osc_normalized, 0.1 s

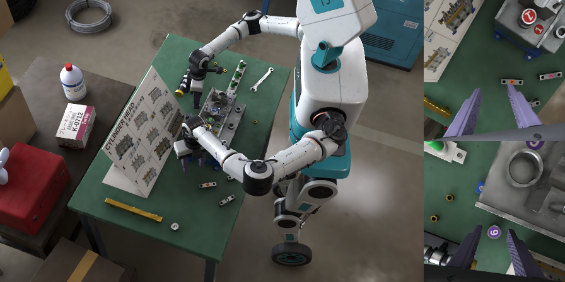R 506 -161 841, 0 0 -100, 1 100 0, 50. L 483 234 950, 0 -1 -100, -90 -44 0, 50. Base. Camera 401 1168 2517, 1 -56 -83, -100 -8 4

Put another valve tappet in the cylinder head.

[0.000, 0.000, 0.000, 0.000, 0.000, 0.000, 0.22, 0.001, 0.017, -0.046, -0.001, 0.004, 0.016, 0.22, 0.000, 0.000, 0.000]
